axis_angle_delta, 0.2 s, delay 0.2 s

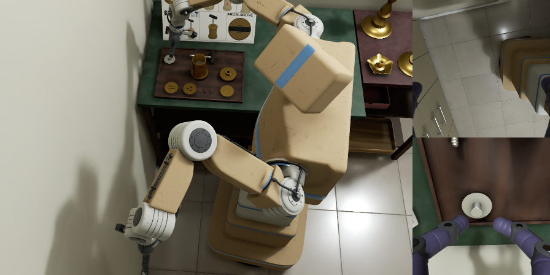R 531 -399 91, 19 2 -98, -8 100 1, 26, tips 0 -22 146, 0 21 146. L 344 442 294, 0 0 -100, 0 -100 0, 126, tips 0 75 146, 0 -74 147. Base. Camera 141 619 1432, 10 -43 -90, -98 -22 -1

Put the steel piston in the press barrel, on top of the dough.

right position: 2.0 -0.6 -1.5; rotation: -0.09 -0.25 0.96 4.2; gripper: 2.7; thumb: 0.0 0.0 0.0; index: 0.0 0.1 0.0
left position: 0.0 0.0 0.0; rotation: -0.05 0.99 0.11 0.1
base: 0.0 0.0 0.0
